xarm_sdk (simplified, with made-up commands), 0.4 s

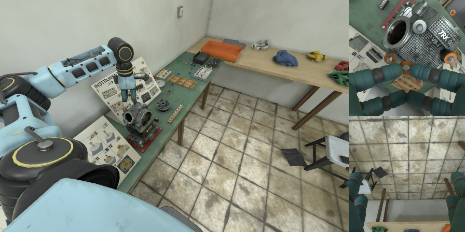R 419 -340 1137, 34 0 -94, 0 100 0, 112, tips 19 -66 131, 19 66 131, -19 66 131, -19 -66 131. L 404 454 1059, -7 6 -100, -74 -68 1, 7, tips 19 11 109, 19 -13 109, -19 -6 108, -19 7 108. Base. Head 31 49. Camera 119 41 1464, 56 34 -75, 52 -85 0
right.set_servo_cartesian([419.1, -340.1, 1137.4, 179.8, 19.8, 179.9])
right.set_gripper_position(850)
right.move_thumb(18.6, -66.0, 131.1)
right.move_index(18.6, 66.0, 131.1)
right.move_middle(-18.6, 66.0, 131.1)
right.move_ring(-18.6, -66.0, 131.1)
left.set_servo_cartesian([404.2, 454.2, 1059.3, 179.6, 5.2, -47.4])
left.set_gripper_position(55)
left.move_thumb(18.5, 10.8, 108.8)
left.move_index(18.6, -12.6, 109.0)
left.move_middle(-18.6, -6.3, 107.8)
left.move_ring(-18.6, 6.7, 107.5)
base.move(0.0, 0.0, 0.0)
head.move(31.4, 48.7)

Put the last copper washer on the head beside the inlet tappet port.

right.move_thumb(18.6, -65.8, 131.2)
right.move_index(18.6, 65.7, 131.2)
right.move_middle(-18.6, 65.7, 131.2)
right.move_ring(-18.6, -65.7, 131.2)
left.set_servo_cartesian([417.8, 423.6, 1047.1, 179.6, 5.8, -52.6])
left.set_gripper_position(0)
left.move_thumb(18.5, 9.3, 107.8)
left.move_index(18.6, -7.8, 106.1)
left.move_middle(-18.6, -4.6, 106.6)
left.move_ring(-18.6, 4.8, 106.1)
